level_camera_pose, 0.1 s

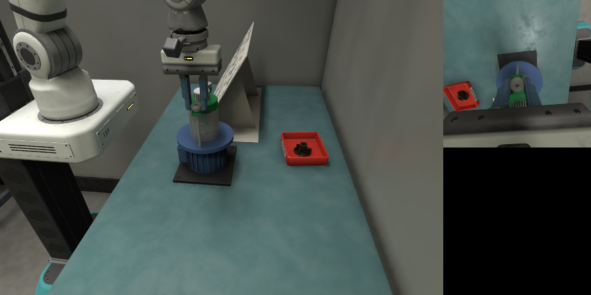R -64 274 561, 0 100 0, -99 0 16, 24. Base. Camera 491, -2 57 82, 100 3 0
R484568390500600500401500516024 B500500500

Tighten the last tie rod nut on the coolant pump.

R484568390500600500422500562000
